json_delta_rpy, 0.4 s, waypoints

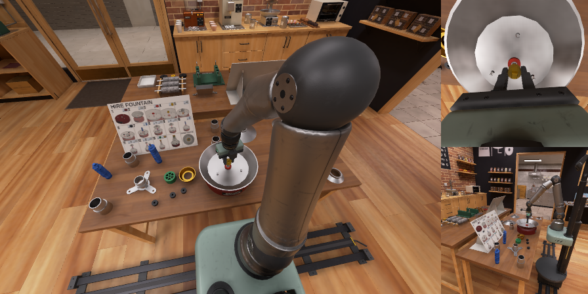R 390 37 128, 0 0 -100, 20 -98 0, 27. Base. Camera 8 138 710, 63 -10 -77, -16 -99 0

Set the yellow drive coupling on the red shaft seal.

{"arm": {"position": {"x": 0.4, "y": 1.1, "z": -3.8}, "rotation": {"roll": 0.0, "pitch": -0.1, "yaw": 0.0}, "grip": 0.01}}
